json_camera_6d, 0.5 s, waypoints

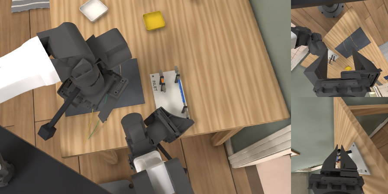R 135 81 873, 72 -51 48, -32 37 87, 10. L -134 36 688, 4 31 95, -88 -45 18, 75. Camera 912, -1 -33 -94
{"right": {"position": [0.135, 0.081, 0.873], "rotation": [0.621, 0.777, -0.103, -0.318, 0.371, 0.873], "gripper": 0.010}, "left": {"position": [-0.134, 0.036, 0.688], "rotation": [-0.482, 0.840, -0.251, -0.875, -0.448, 0.181], "gripper": 0.075}}

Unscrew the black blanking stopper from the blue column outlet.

{"right": {"position": [0.133, 0.084, 0.876], "rotation": [0.615, 0.783, -0.093, -0.366, 0.388, 0.846], "gripper": 0.017}, "left": {"position": [-0.134, 0.036, 0.688], "rotation": [-0.482, 0.840, -0.251, -0.875, -0.448, 0.181], "gripper": 0.075}}
